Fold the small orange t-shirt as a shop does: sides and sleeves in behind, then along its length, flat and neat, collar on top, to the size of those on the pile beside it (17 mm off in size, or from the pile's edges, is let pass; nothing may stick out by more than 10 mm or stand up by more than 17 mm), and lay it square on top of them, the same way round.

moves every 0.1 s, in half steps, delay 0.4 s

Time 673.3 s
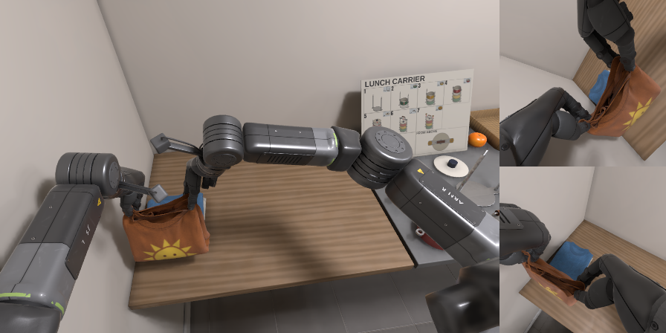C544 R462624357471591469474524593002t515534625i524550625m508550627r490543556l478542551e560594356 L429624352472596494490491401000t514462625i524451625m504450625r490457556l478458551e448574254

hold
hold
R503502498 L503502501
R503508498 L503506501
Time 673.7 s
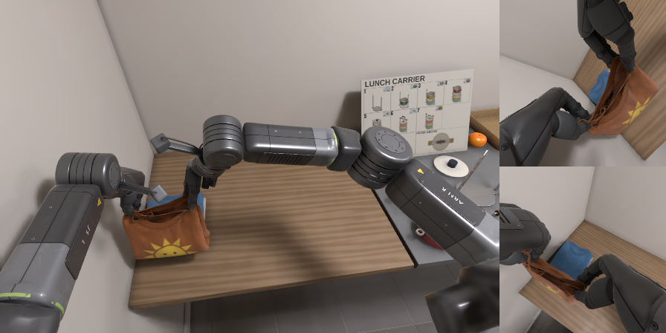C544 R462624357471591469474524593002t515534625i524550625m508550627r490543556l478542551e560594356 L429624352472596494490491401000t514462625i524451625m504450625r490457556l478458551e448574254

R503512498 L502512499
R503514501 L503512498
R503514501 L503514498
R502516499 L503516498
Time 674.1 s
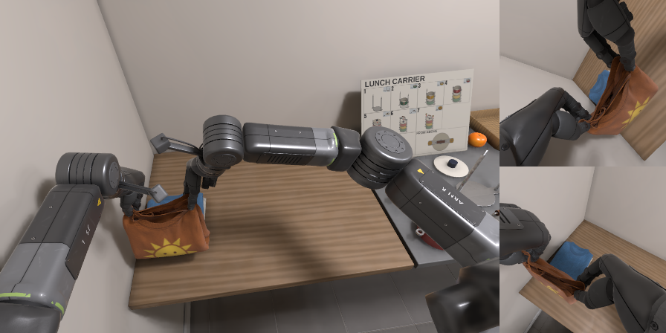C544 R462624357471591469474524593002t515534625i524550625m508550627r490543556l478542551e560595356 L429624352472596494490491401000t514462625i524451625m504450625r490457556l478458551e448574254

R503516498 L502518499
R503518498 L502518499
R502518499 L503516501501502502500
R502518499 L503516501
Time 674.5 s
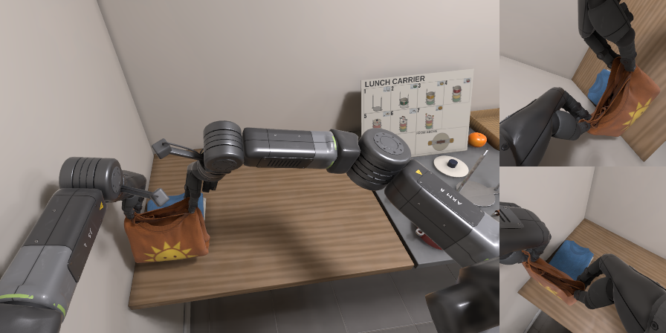C544 R462627357471591469474524593002t515534625i524550625m508550627r490543556l478542551e560596357 L429627352472596494490491401000t514462625i524451625m504450625r490457556l478458551e447575254

R501516502 L501516502
R501516506 L500516504
R501514516 L500514512
R500514523 L498512520
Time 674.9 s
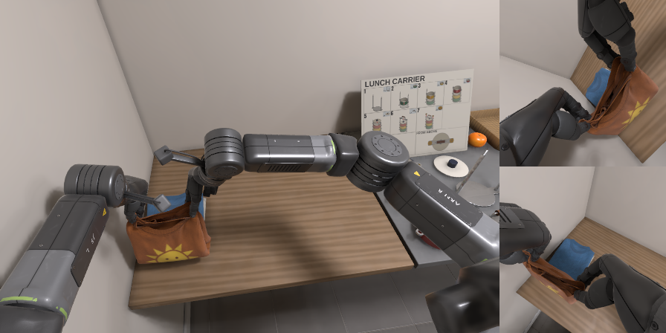C544 R462631357471591469474524593002t515534625i524550625m508550627r490543556l478542551e560598357 L429631352472596494490491401000t514462625i524451625m504450625r490457556l478458551e446577254

R497512530 L498510527
R497510533 L498512532
R497508530 L498510532
R499508529 L497510530
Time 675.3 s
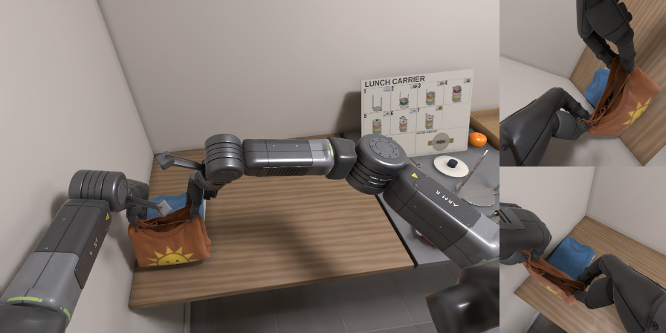C544 R461634358471591469474524593002t515534625i524550625m508550627r490543556l478542551e560601358 L429634353471596495489491401000t514462625i524451625m504450625r490457556l478458551e446578255

R498508527 L498508527
R498508527 L498508527
R498508527500500500500 L497506525498500501500
R498506527 L497506525
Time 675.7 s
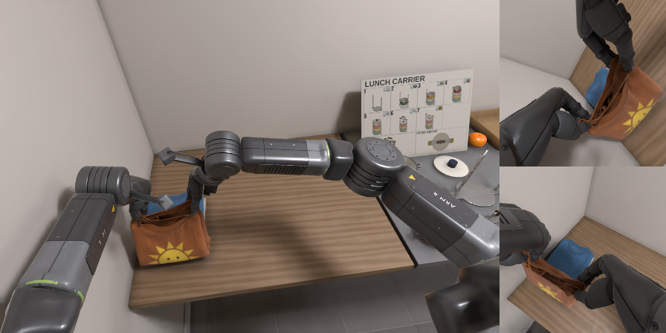C544 R460637364472591469474524593002t515534625i524550625m508550627r490543556l478542551e559602357 L427637359472596495489491401000t514462625i524451625m504450625r490457556l478458551e447581261

R497506525498500501500 L497504525
R497506525 L497506525
R499506524497500499500 L499506524
R499506522 L500506523498500501500
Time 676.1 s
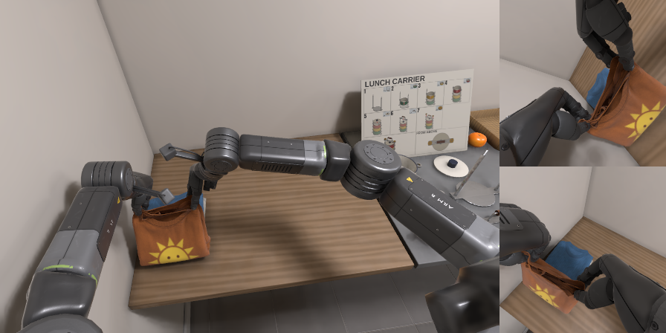C544 R459640370472591468474524593002t515534625i524550625m508550627r490543556l478542551e559604357 L426639364472596494489491401000t514462625i524451625m504450625r490457556l478458551e449584267

R498506520 L499506522
R500508519498500501500 L498506520
R500506519 L499508517
R501506516 L501506516498500501500
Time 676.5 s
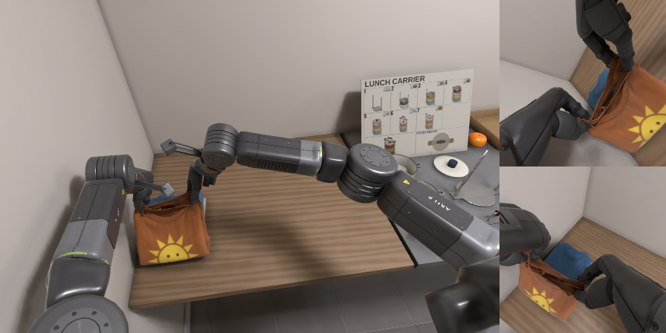C544 R458641375472590467474525593002t515534625i524550625m508550627r490543556l478542551e557605356 L425641369472596494489490401000t514462625i524451625m504450625r490457556l478458551e451587273

R500504514499500498500 L502506515
R501504513 L501504513
R502504511497500499500 L500504512
R502504511 L499504510
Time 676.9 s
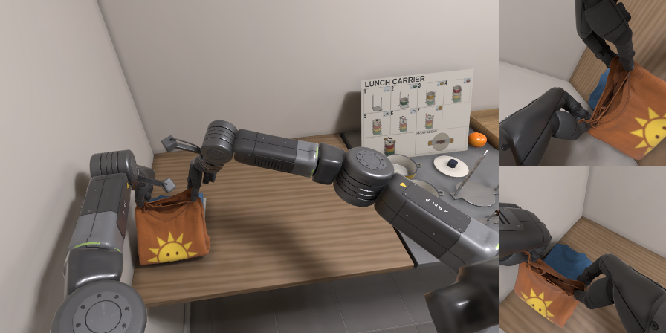C544 R457643379472590466474527593002t515534625i524550625m508550627r490543556l478542551e555606354 L424643374471596493489489401000t514462625i524451625m504450625r490457556l478458551e454590278

R503502508 L501502509
R501500506 L503502508
L503500505498500501500
L503498501
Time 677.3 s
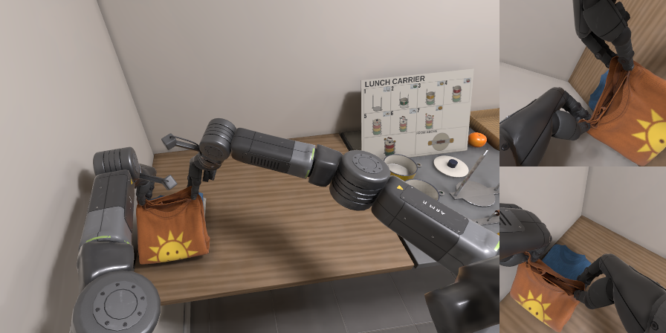C544 R457644381473590465474528592002t515534625i524550625m508550627r490543556l478542551e552606352 L424644376471595492489488401000t514462625i524451625m504450625r490457556l478458551e456593283

R504498500 L503496498500500500500
hold
hold
hold
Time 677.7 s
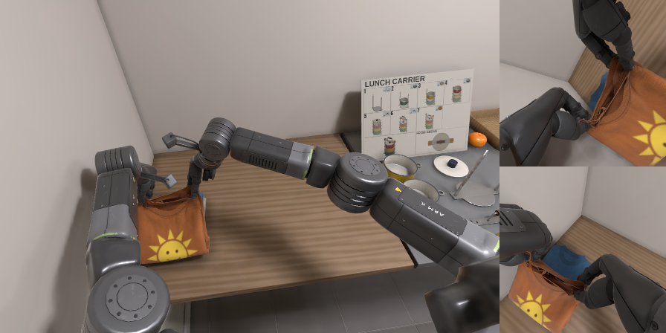C544 R456645383473589465474529592002t515534625i524550625m508550627r490543556l478542551e551607351 L423645378471595492489488401000t514462625i524451625m504450625r490457556l478458551e458595285

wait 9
R505498497
R506498494 L503498493 B502499500
R505498490 L504498488 B504498500
R505498485 L505498485 B506497500
R507498481 L507498481 B508496500
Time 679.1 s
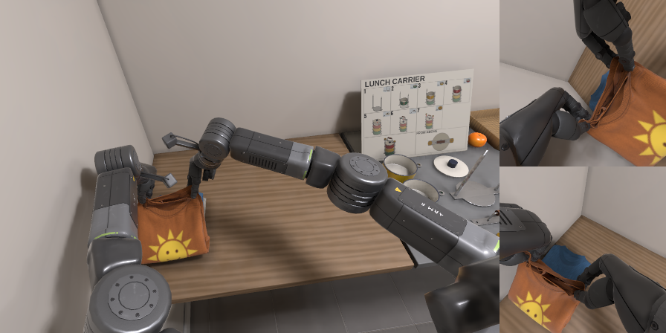C544 R456645383473589465474528592002t515534625i524550625m508550627r490543556l478542551e551607351 L423645378471595492489488401000t514462625i524451625m504450625r490457556l478458551e458595285

R509496476e512494512 L506496475 B510495500
R508498471498500501500 L505496471 B512495500
R507498470 L506496468 B513494500
R507498465 L507498465 B514494500
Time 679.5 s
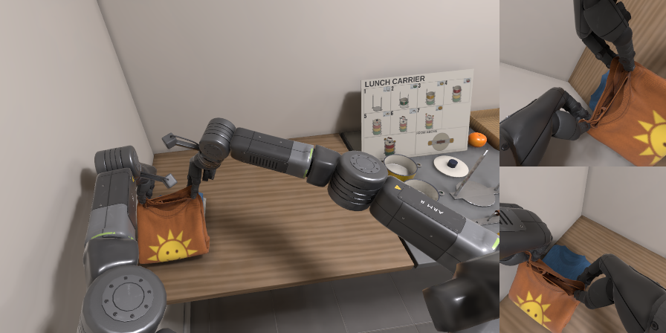C544 R456645383473590465474528592002t515534625i524550625m508550627r490543556l478542551e552607353 L423645378471595492489488401000t514462625i524451625m504450625r490457556l478458551e457593285

R507496465 L507498465 B514493501
R509496466 L508498464 B514493500
R508498464 L508496464 B514493500
R509498466 L508496464 B514493500
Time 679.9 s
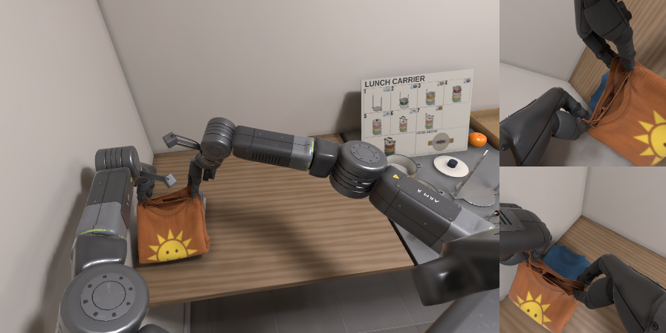C544 R456645383472589464474529592002t515534625i524550625m508550627r490543556l478542551e554606361 L423645379471595492489488401000t514462625i524451625m504450625r490457556l478458551e452590284

R508498467 L508496467 B513494500
R507498470 L507498470 B512494500
R506496472 L506496472 B511495500
R506496475 L504498476 B509496501
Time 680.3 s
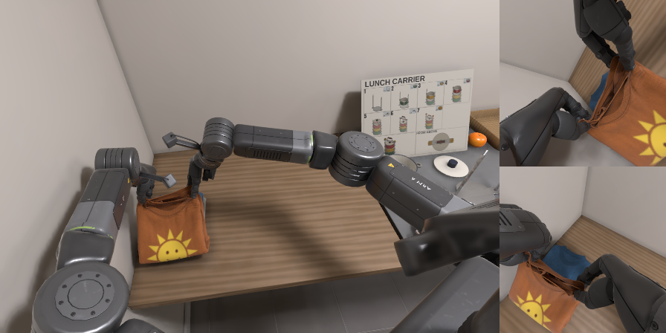C544 R456645383472589464474529592002t515534625i524550625m508550627r490543556l478542551e555607369 L423645378471595492489488401000t514462625i524451625m504450625r490457556l478458551e447587283

R506496482 L506498482 B507497500
R505496485 L503496486 B505498500
R505496492 L504496491 B503499500
hold
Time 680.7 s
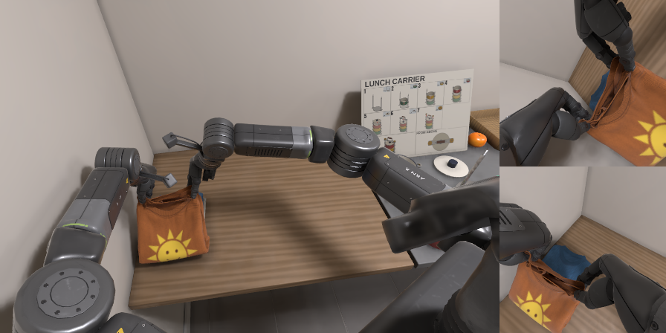C544 R456645383472589464474529592002t515534625i524550625m508550627r490543556l478542551e555607376 L423645378471595492489488401000t514462625i524451625m504450625r490457556l478458551e444584282

hold
hold
hold
hold
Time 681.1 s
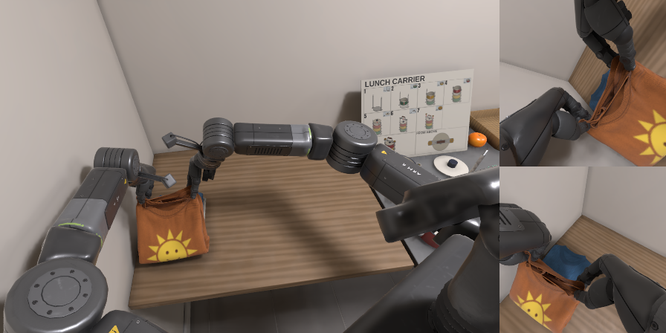C544 R456645383472589464474529592002t515534625i524550625m508550627r490543556l478542551e555607379 L423645378471595492489488401000t514462625i524451625m504450625r490457556l478458551e442583282

hold
hold
hold
hold
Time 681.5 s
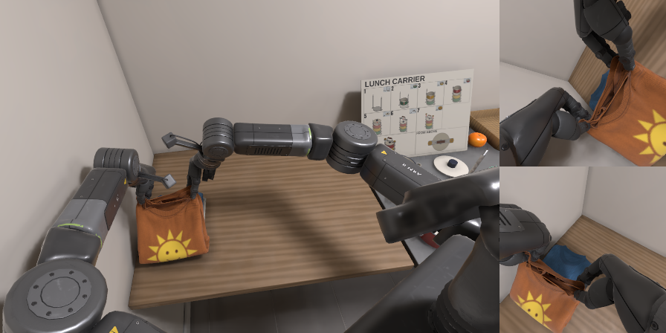C544 R456645383473589464474529592002t515534625i524550625m508550627r490543556l478542551e555607379 L423645378471595492489488401000t514462625i524451625m504450625r490457556l478458551e442583282

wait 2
R504500502 L501498502
R501502506 L501502506
R502504511 L501504509
R502506511 L502506511498500501500
R501508513497500499500 L501506513
R501510513 L502508515498500501500
R500510514 L501510516
